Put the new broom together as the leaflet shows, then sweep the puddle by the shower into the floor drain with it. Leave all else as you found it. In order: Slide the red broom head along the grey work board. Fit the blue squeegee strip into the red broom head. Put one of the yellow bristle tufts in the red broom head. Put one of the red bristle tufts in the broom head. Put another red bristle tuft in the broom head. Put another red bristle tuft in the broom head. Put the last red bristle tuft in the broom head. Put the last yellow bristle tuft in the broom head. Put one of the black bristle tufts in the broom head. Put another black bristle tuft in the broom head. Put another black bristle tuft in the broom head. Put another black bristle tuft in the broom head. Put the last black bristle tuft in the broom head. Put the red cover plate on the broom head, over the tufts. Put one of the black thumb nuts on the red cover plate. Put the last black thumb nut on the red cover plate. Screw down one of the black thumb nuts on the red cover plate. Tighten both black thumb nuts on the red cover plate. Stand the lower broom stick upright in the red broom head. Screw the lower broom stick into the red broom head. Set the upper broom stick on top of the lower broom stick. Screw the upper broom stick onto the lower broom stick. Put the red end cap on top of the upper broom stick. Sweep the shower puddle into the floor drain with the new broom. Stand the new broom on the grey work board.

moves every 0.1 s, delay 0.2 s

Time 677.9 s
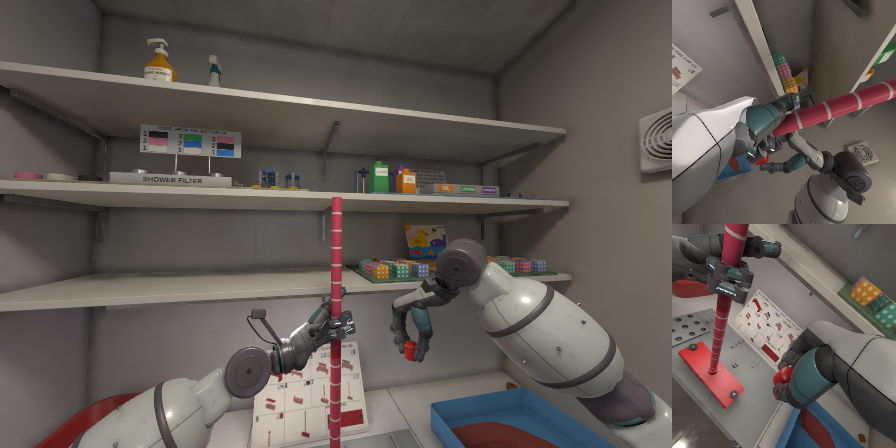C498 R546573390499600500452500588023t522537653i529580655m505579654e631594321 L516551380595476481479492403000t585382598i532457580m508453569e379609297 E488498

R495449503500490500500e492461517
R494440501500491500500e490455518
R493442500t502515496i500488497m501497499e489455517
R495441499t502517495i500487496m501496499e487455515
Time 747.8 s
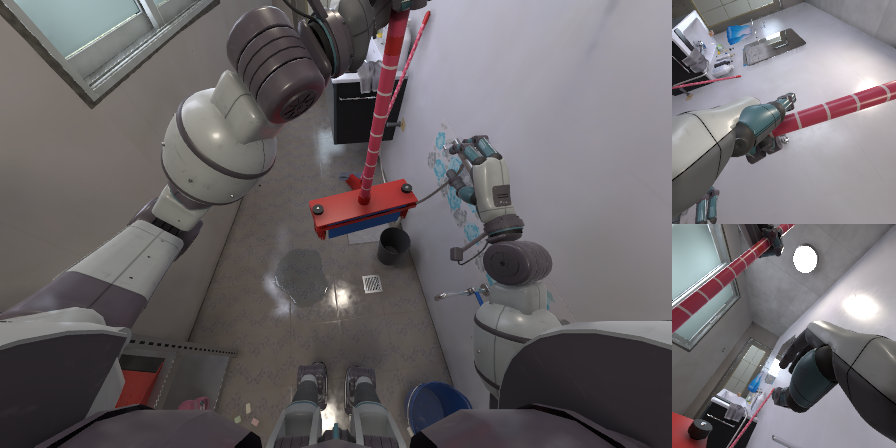C558 R572596350487537592495407537037t522530653i529586654m506587654e582653192 L538516345596473495492492401000t584382598i531457579m508453568e405611314 E500558

hold
hold
hold
hold
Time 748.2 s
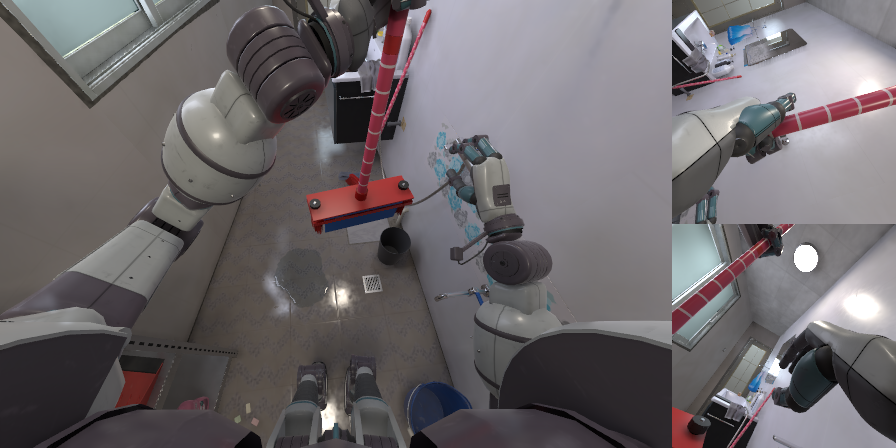C558 R572596350487538592495407537037t522530653i529586654m506587654e583653191 L538516345596473495492492401000t585382598i531457579m508452568e405611313 E500558

hold
hold
hold
hold
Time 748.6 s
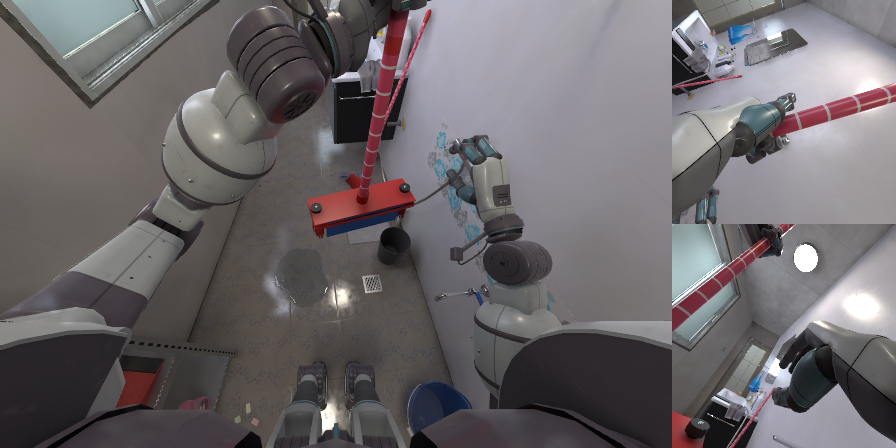C558 R572596350487538592495407537037t522530653i529586654m506587654e582653191 L538516345596473495492491401000t584382598i531457579m508453568e405611312 E500558

hold
hold
hold
hold
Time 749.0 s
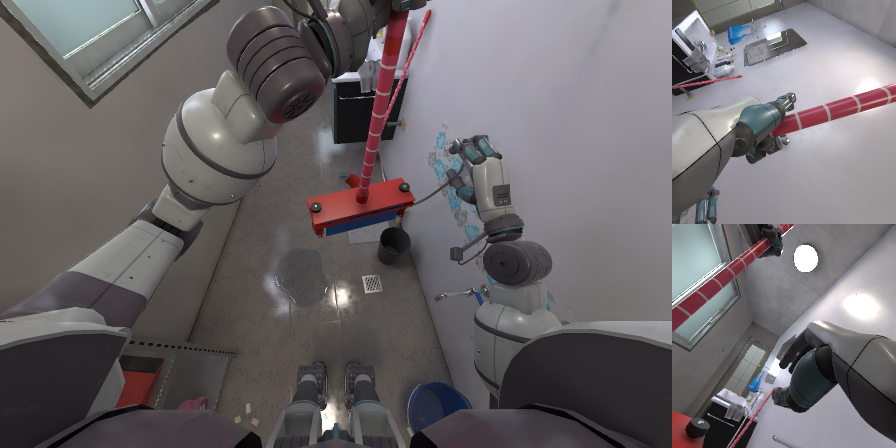C558 R572596350487538592495407537037t522530653i529586654m506587654e583653191 L538516345596473495492492401000t584382598i531457579m508453568e405611313 E500558

hold
hold
hold
hold
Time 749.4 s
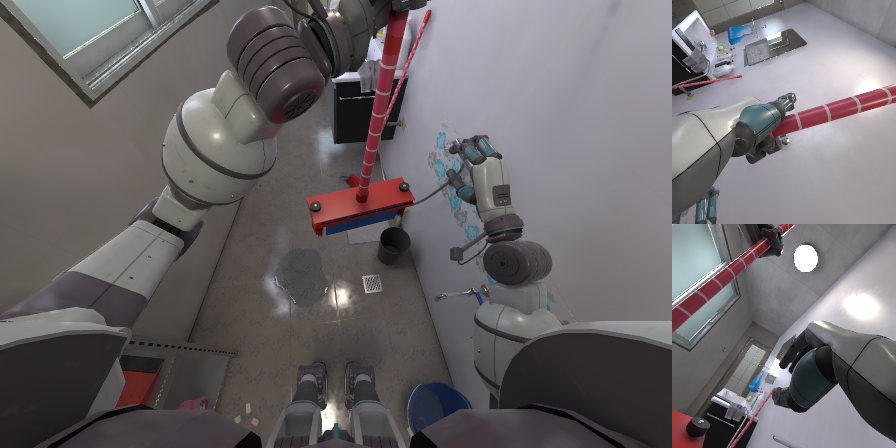C558 R572596350487538592495407537037t522530653i529586654m506587654e582653191 L538516345596473495492492401000t585382598i531457579m508453568e405611313 E500558

hold
hold
hold
hold
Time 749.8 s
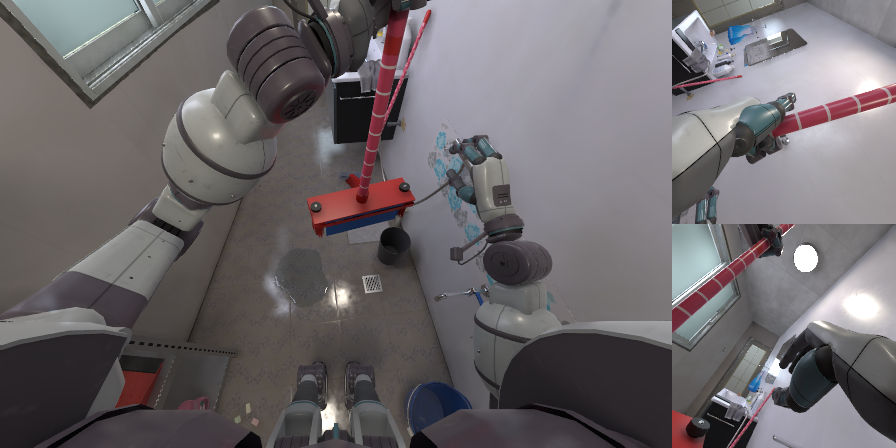C558 R572596350487538592495407537037t522530653i529586654m506587654e582653191 L538516345596473495492492401000t585382598i531457579m508453568e405611313 E500558

hold
L499508508501497502500
L498520517501493502500
L497533527501489502500
L497538531501486502500e515537474
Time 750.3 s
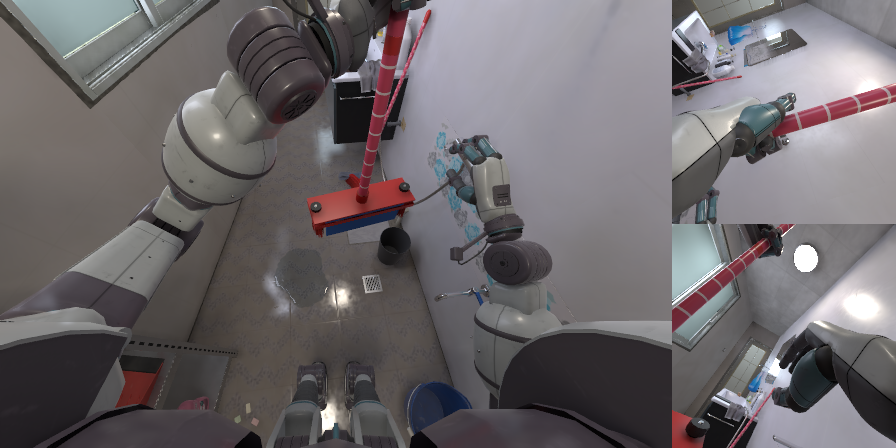C558 R572596350487537592495407537037t522530653i529586654m506587654e582653191 L538517346596473496494492401000t584382598i531457579m508453568e405612312 E500558

L494542534501485502500e515536470
L492542533500485502500e513535469
L488543531500485502500e509531468
L485543529500486502500e508529466
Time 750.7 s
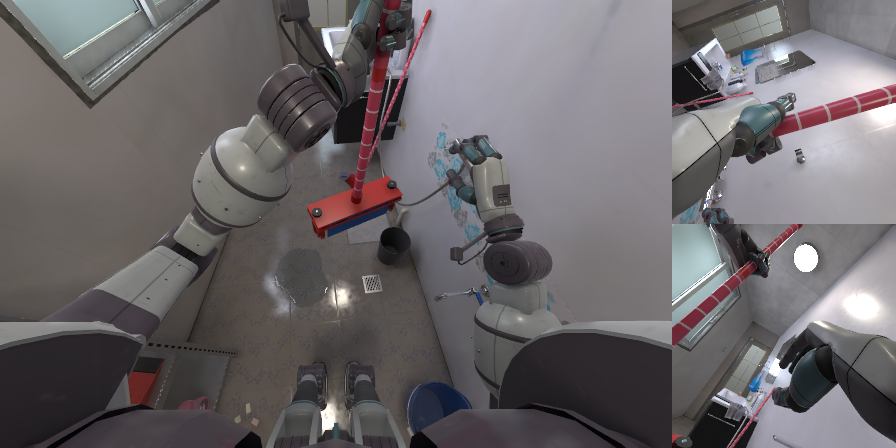C558 R572596350487538592495407537037t522530653i529586654m506587654e582653191 L536532359596473512511493401000t584382598i531457579m508453568e411627301 E500558

L480543528500487502500e505526465
L477542527500488502500e502523465
L473543524500488502500e499520466
L471541522500489503500e497518466
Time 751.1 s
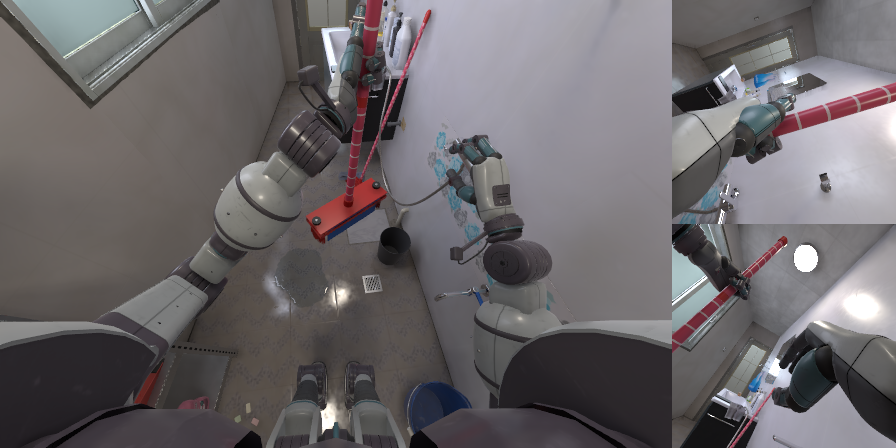C558 R572596350487538592495407537037t522530653i529586654m506587654e583653191 L530550373592473530529493405000t584382598i531457579m508453568e415639286 E500558

L467540519500490503500e494515467
L465538517500491502500e492512468
L462539515500492502500e488510468
L460536514500493502500e488507470
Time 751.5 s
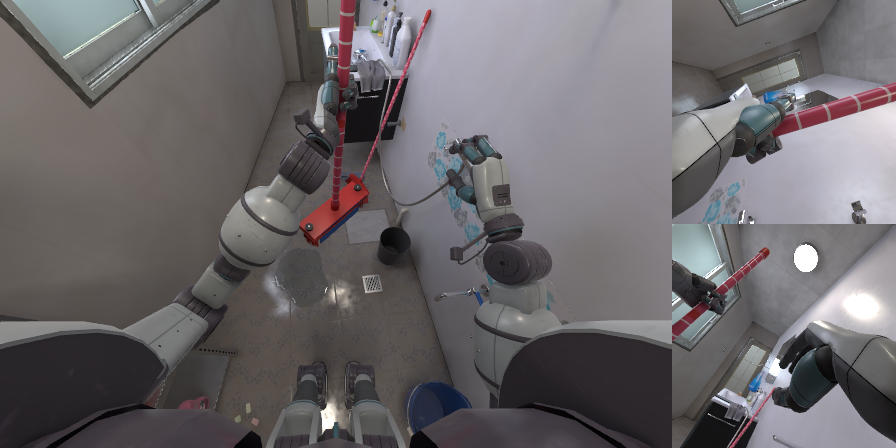C558 R572596350487538592495407537037t522530653i529586654m506587654e583653191 L515569384586474544544494410000t584382598i531457579m508453568e414648268 E500558

L459536513499493503500e489506471
L459536513500493503500e491506472
L459537512500494503500e494506473
L459537512499494503500e497505475
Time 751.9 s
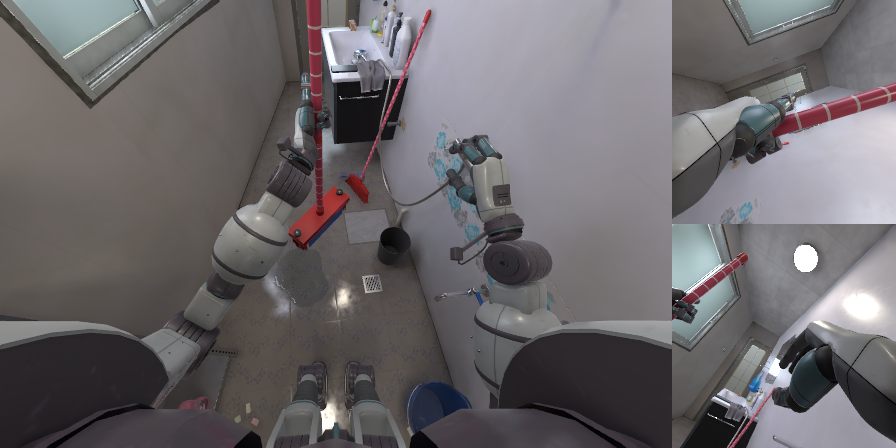C558 R572596350487538592495407537037t522530653i529586654m506587654e583653191 L501583389582474551552495415000t584382598i531457579m508453568e412651258 E500558

L459535512499493502500e500505478
L460536513500493502500e504505480
L460538513500493502500e507505482
L460535513500493502500e510505485
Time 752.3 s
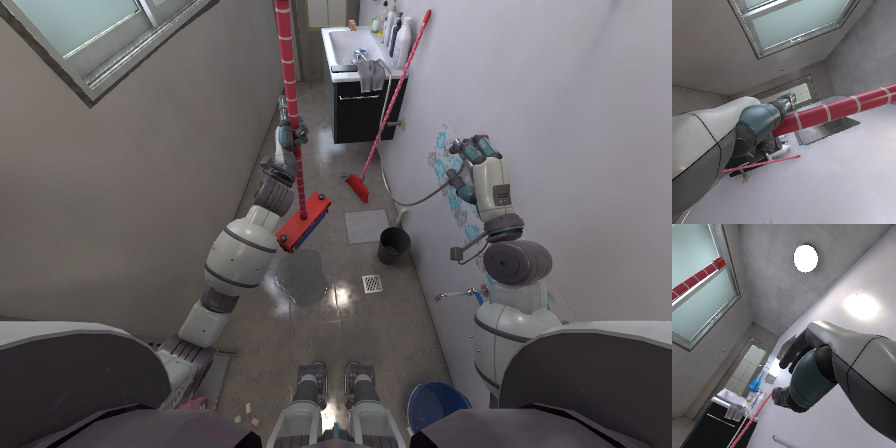C558 R572596350487538592495407537037t522530653i529586654m506587654e583653191 L482600395577475559560496420000t584382598i531457579m508453568e413655244 E500558

L459536513499493503500e511505487
L459537513499493503500e513505490
L459535513499493503500e515504494
L460535513499493503500e516504497
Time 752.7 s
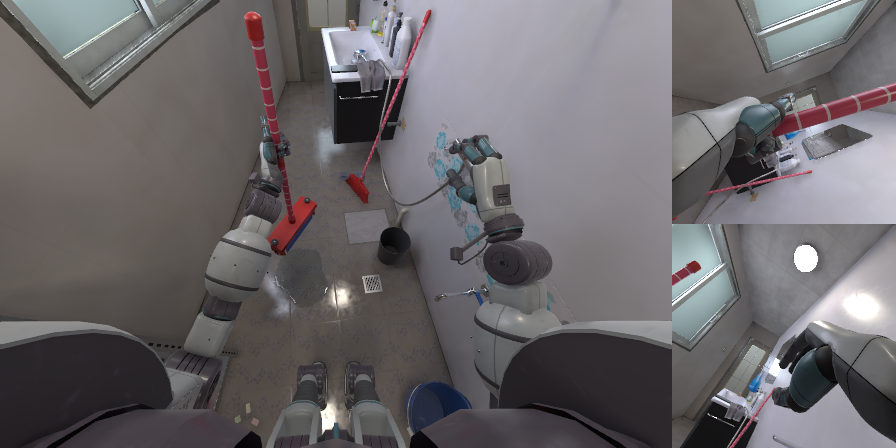C558 R572596350487538592495407537037t522530653i529586654m506587654e583653191 L467614400572475564566497425000t584382598i531457579m508453568e418657239 E500558

L460536513499493502500e517503500
L459537513499493502500e518503503
L459535513500494503500e520502508
L460537514499494503500e518501511
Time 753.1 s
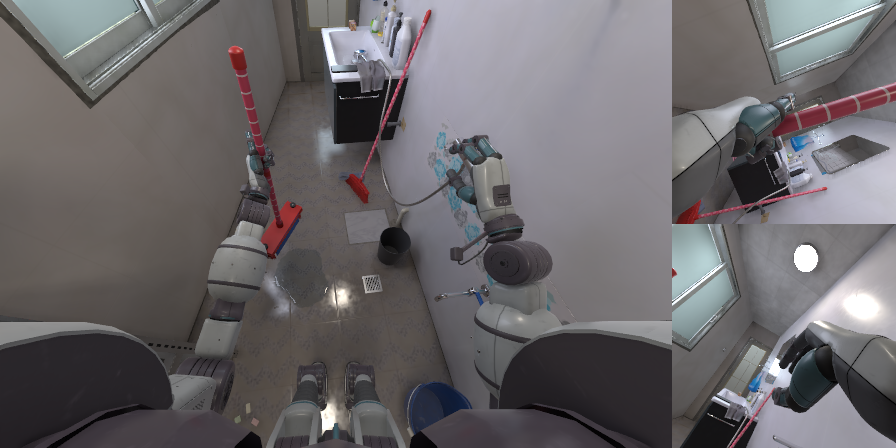C558 R572596350487538592495407537037t522530653i529586654m506587654e583653191 L448631406566475571573498432000t584382598i531457579m508453568e429659238 E500558

L459537514499493503500e515500515
L459535514499493503500e512499518
L459536513499493503500e510498520
L459535513499493502500e508496523
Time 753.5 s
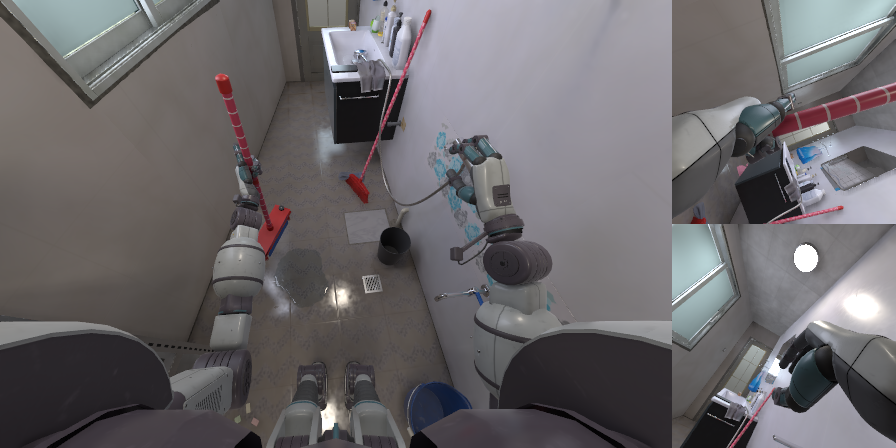C558 R572596350487538592495407537037t522530653i529586654m506587654e583653191 L431646412560475576578499438000t584382598i531457579m508453568e437659244 E500558

L460535514499493503500
L459536514498493503500
L460536514498493503500
L461534513498493503500
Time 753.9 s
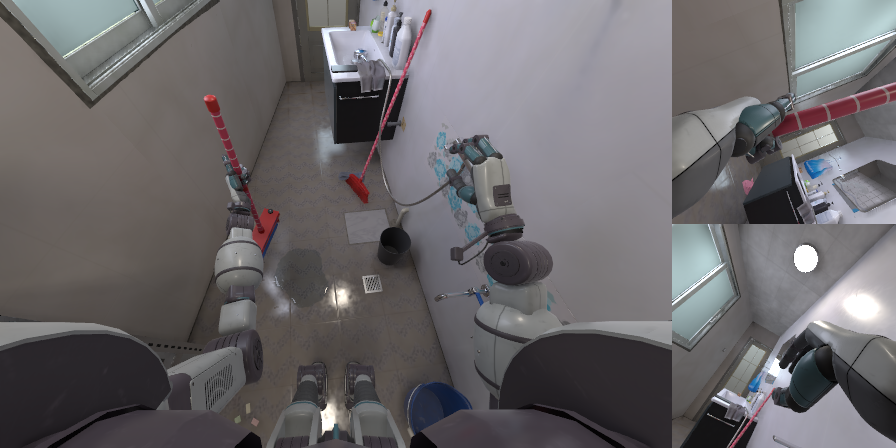C558 R572596350487538592495407537037t522530653i529586654m506587654e583653191 L414662418553474581584501445000t584382598i531457579m508453568e441657256 E500558

L467529511498494503500
L475521508498496502500
L487510504
L495502502498499502500
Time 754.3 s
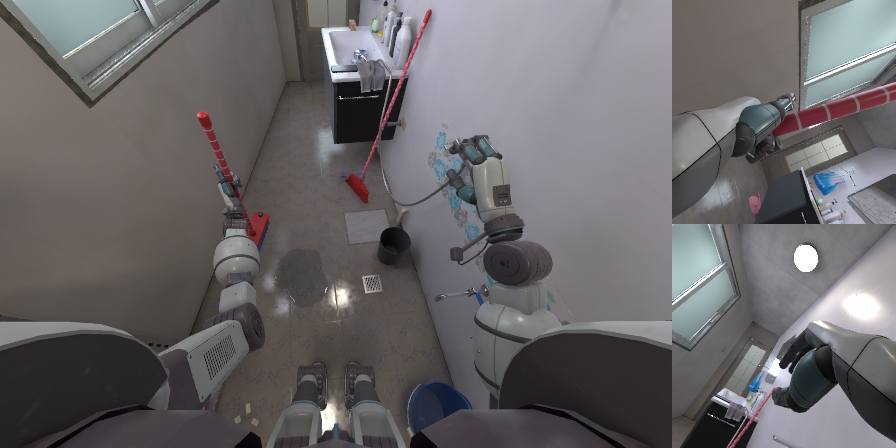C558 R572596350488538592495407537037t522530653i529586654m506587654e583653190 L399675422547475585588501452000t584382598i531457579m508453568e438652269 E500558

hold
hold
hold
L501498500497500502500
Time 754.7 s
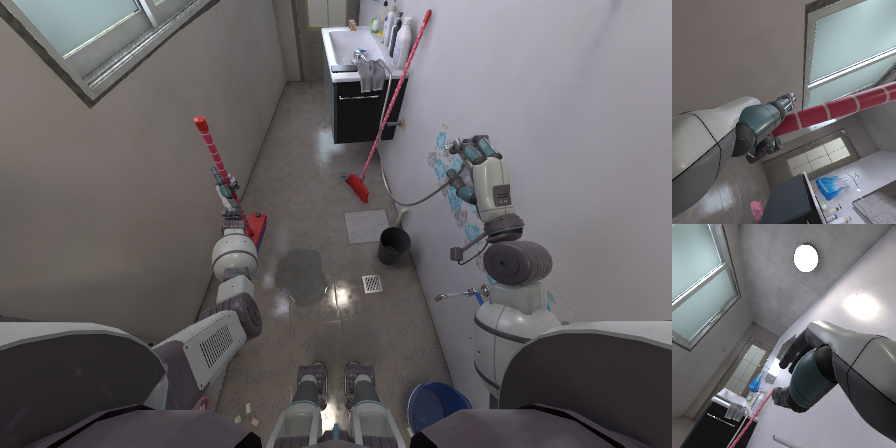C558 R572596350487538592495407537037t522530653i529586654m506587654e583653191 L397677423546474585588501453000t584382598i531457579m508453568e437652270 E500558

hold
R500501499 L500500499
R501507499499500500500e506500497 L500508497497500502500e498506495
R501514499e511501494 L500516496e494514492
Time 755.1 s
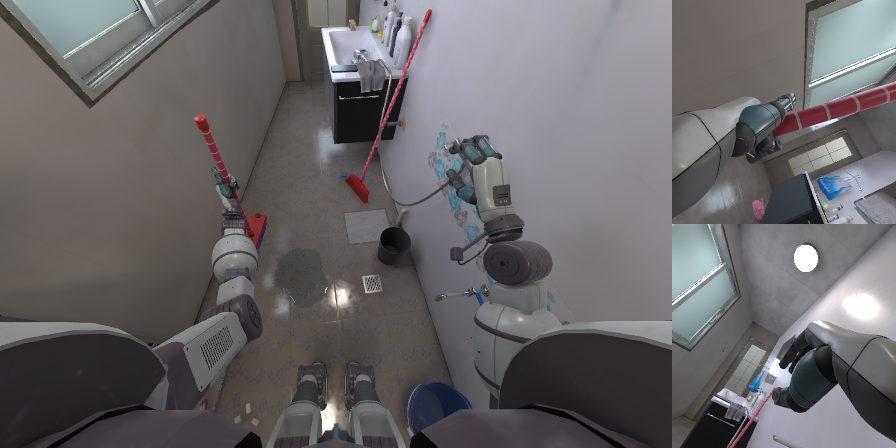C558 R572596350487538592495407537037t522530653i529586654m506587654e583653191 L397677423546475586588501453000t584382598i531457579m508453568e437652269 E500558

R501521499499500500500e513504493 L500523495496500502500e491523489
R500523499499500500500e512508494 L500524497e489528489
R500524499e514509494 L501523499e489529491
R501528500e520508493 L500525500e489529494
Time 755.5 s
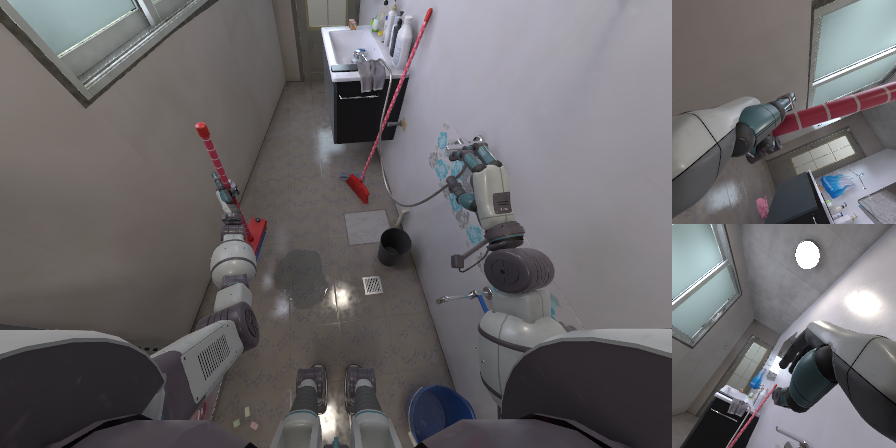C558 R572599345487540591495408539037t522530653i529586654m506587654e587649182 L396682416546478586588499453000t584382598i531457579m508453568e435655261 E500558

R501532500499500500500e518509492 L500521500e491529494
R501538498497500500500e510511491 L501517501e493528494
R500543497495500500500e503513490 L501516501e493528494
R500546496495500500500e501513489 L500518501e493527495
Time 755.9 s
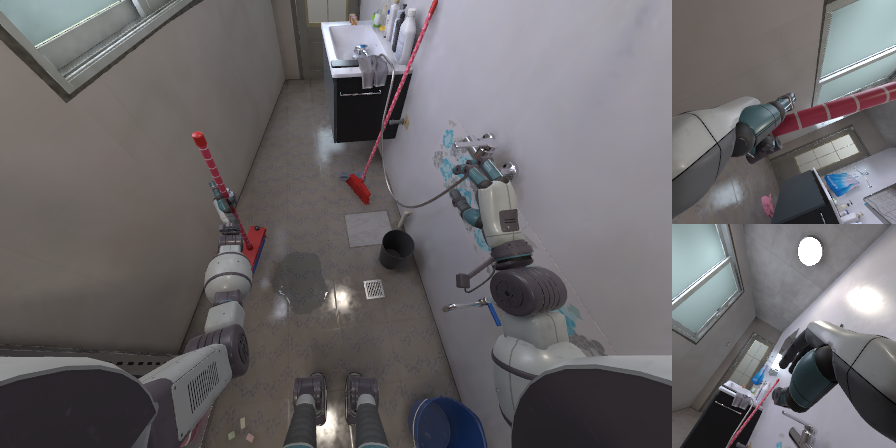C558 R573600336488541590495409541037t522530653i529586654m506587654e593642171 L396682407546478586588499453000t584382598i531457579m508453568e432654251 E500558

R500543496495500500500e500514490 L499516501e493527495
R501539495496500501500e500515491 L500515501e494526494
R501539495496500500500e500515492 L500517501e493526495
R500538495496500500500e500515492 L501517501e493525496
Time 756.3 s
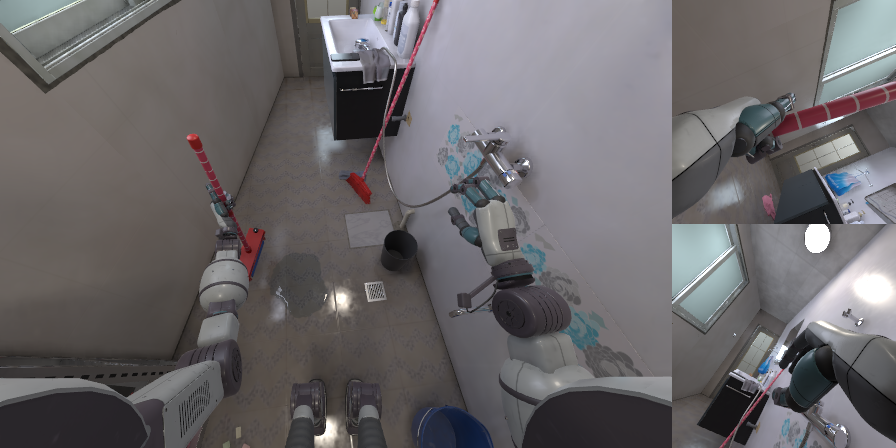C558 R572608329488547587495412547037t522530653i529586654m506587654e593637161 L397679402546477586588500453000t584382598i531457579m508453568e430654244 E500558

R500535495496500500500e500515494 L501515501e494524497
R500532496496500500500e500515494 L500514501e494523496
R501534495497500500500e500515494 L500517501e493522497
R501532495497500500500e500515494 L500516501e493522498
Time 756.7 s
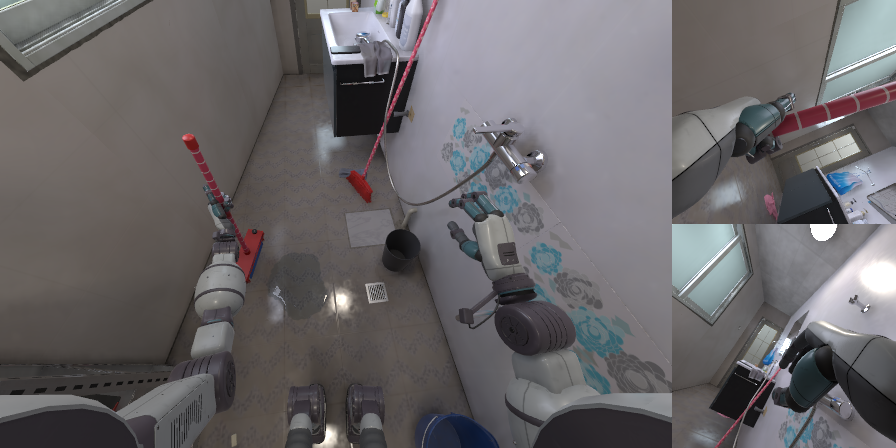C558 R572613322487553584495415552037t522530653i529586654m506587654e593632152 L397676397546477586588500453000t584382598i531457579m508453568e428655237 E500558

R501531495497500500500e500515495 L501517501e493522498
R500529496497500500500e500516496 L500516501e493521498
R500529496497500500500e500516496 L500517501499500502500e493521498
R500528496e500516496 L500517501e493521499
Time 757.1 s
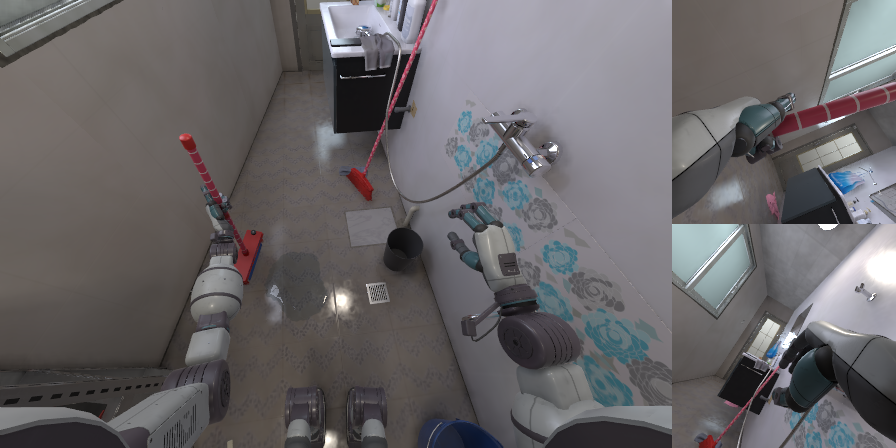C558 R573617318487556582495417556037t522530653i529586654m506587654e593629148 L397674395546477586588500453000t584382598i531457579m508453568e426653234 E500558

R500528496498500500500e500516496 L500517501e493521498
R500529496497500500500e500516496 L500517501e492520498
R501527497e500515497 L500517501e491519498
R501523497498500500500e500515498 L501515501e491519498
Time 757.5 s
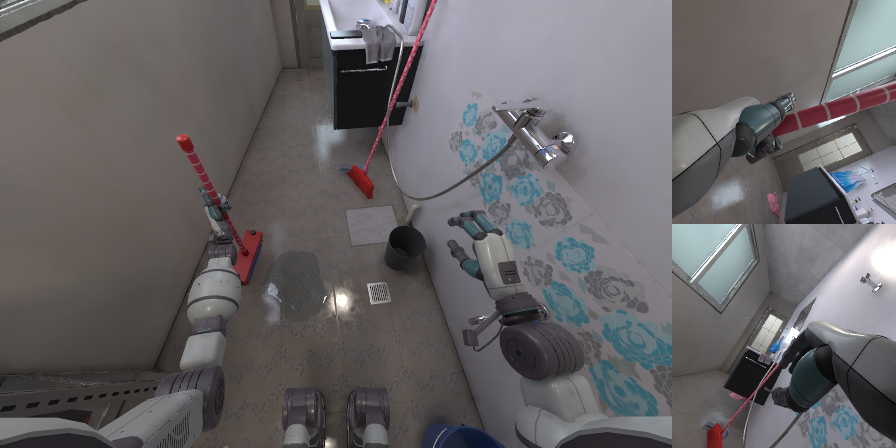C558 R572619314487559580495419558037t522530653i529586654m506587654e593625144 L397673393546477586588500453000t584382598i531457579m508453568e424652232 E500558

R501516498e500515499 L501509501e491517496
R500508498e499510499 L500503500e491510497
R500503499e500504500 L500499500499500502500e493503499
Le496499500
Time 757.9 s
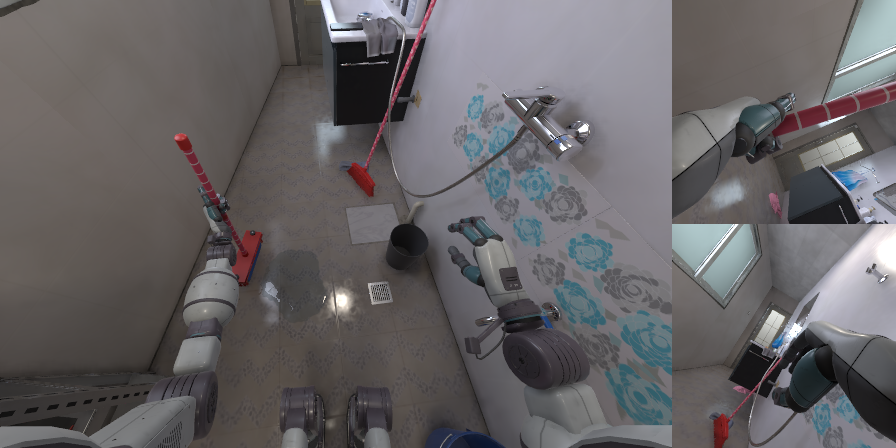C558 R572620311488561578495421561037t522530653i529586654m506587654e593623141 L397671391546477586588500453000t584382598i531457579m508453568e421652229 E500558

hold
L500499500
hold
hold
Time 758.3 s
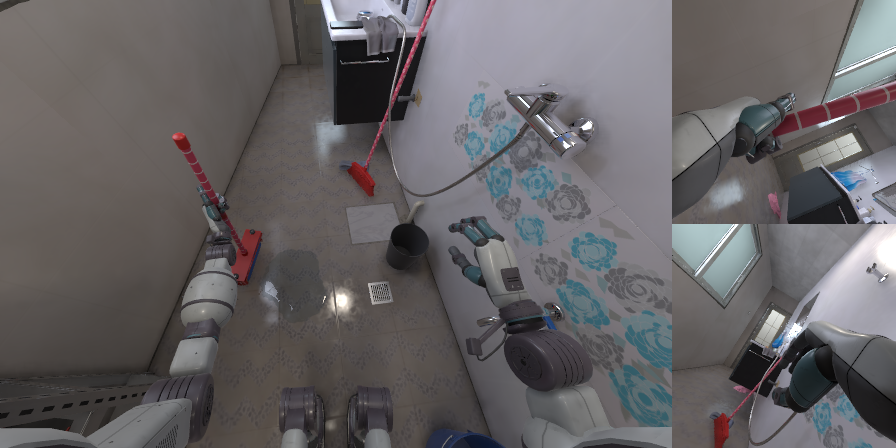C558 R572620311488561578495421561037t522530653i529586654m506587654e593623140 L397670391546476586588500453000t584382598i531457579m508453568e419651229 E500558

hold
hold
hold
hold
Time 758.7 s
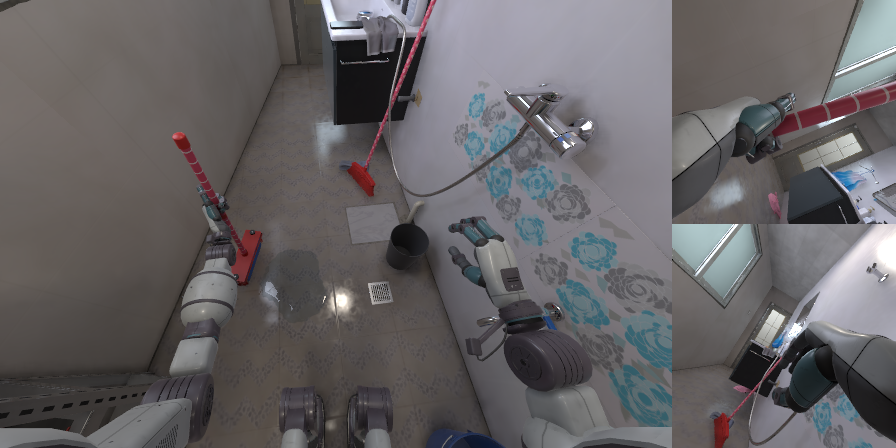C558 R572620311488561578495421561037t522530653i529586654m506587654e593623140 L397670391546476586588500453000t584382598i531457579m508453568e419651229 E500558

hold
hold
hold
R500499499 L501499500
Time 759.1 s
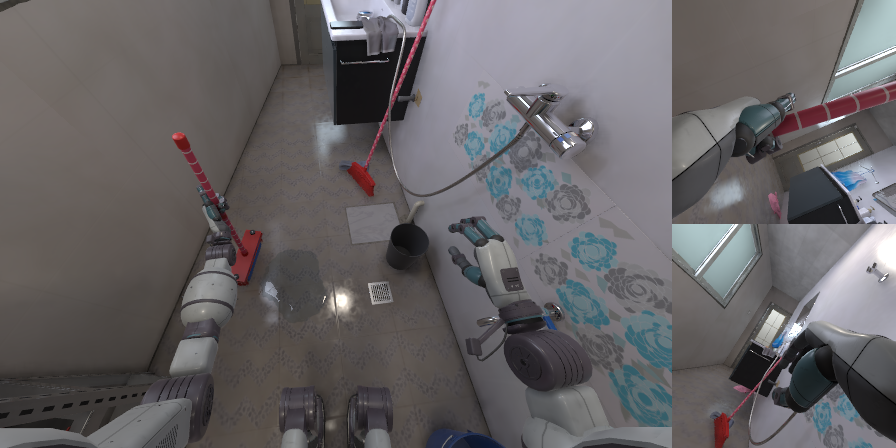C558 R572620311488561578495421561037t522530653i529586654m506587654e593623140 L397670391546476586588500453000t584382598i531457579m508453568e419651229 E500558

R501493498504500500500 L502505501
R501485496509500501500 L504511503499500502500
R501476495514500501500 L505515504
R501469494517500500500 L506515504500500502500
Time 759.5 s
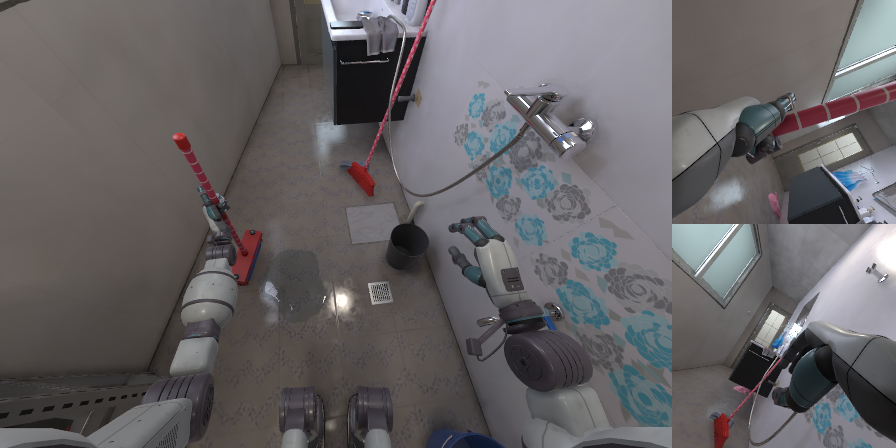C558 R573618310488558580495419558037t522530653i529586654m506587654e594621139 L397671392546476586588500453000t584382598i531457579m508453568e420651230 E500558

R501465493519500500500 L506515503
R500464492520500500500 L506514503500500502500
R500463493520500500500 L503508503
R500463493519500500500
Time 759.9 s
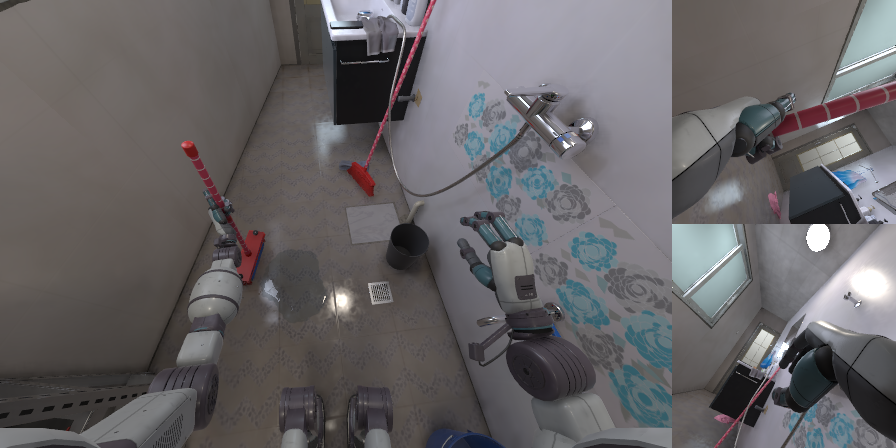C558 R573605308487538592495408538037t522530653i529586654m506587654e600616137 L399678393546474585588501453000t584382598i531457579m508453568e422651236 E500558

R500463493519500500500
R500465493518500500500
R500471494515500500500
R500478496512500500500
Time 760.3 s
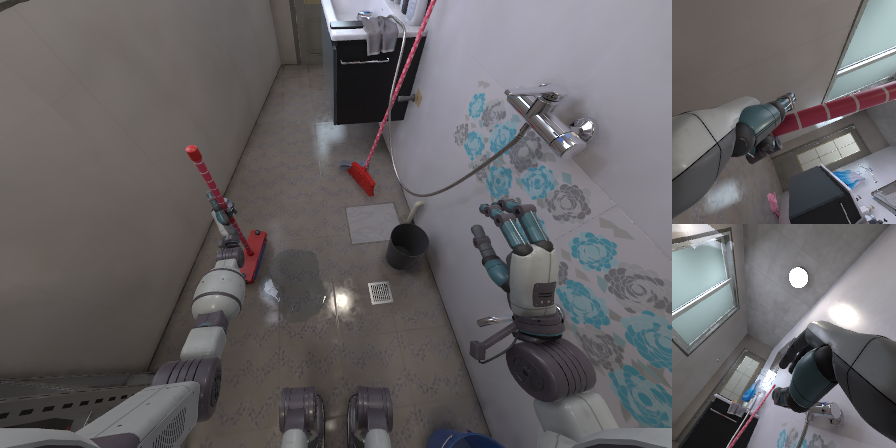C558 R573591306487517598495401516037t522530653i529586654m506587654e603616138 L400680393546474585588501453000t584382598i531457579m508453568e422650237 E500558

R500488498e505503506
hold
hold
hold
